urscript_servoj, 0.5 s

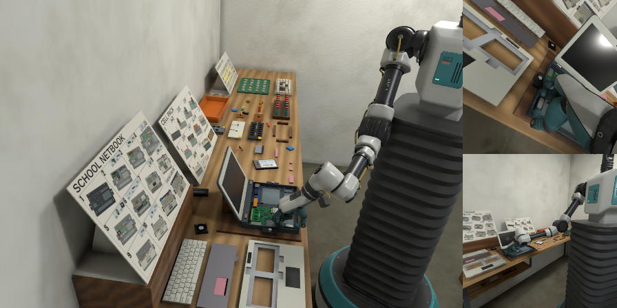R joints 31 -5 48 -37 -64 73, 576 -257 23, 0 6 -100, 52 -85 -5, 18, tips 17 24 107, 17 69 108, 7 45 63, -10 42 56, -22 42 50. Torso joints 450. Base. Camera 1413 114 810, -70 -52 -50, -61 79 3
servoj([0.5429, -0.0851, 0.8429, -0.6423, -1.1207, 1.2738])
rq_move(206)
set_thumb([0.017, 0.024, 0.107])
set_index([0.017, 0.069, 0.108])
set_middle([0.007, 0.045, 0.063])
set_ring([-0.010, 0.042, 0.056])
set_little([-0.022, 0.042, 0.050])
set_torso([0.450])
set_base([0.000, 0.000, 0.0000])

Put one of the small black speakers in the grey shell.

servoj([0.5655, -0.0746, 0.8239, -0.6298, -1.1328, 1.2688])
rq_move(195)
set_thumb([0.017, 0.021, 0.107])
set_index([0.017, 0.072, 0.108])
set_middle([0.007, 0.044, 0.063])
set_ring([-0.010, 0.041, 0.056])
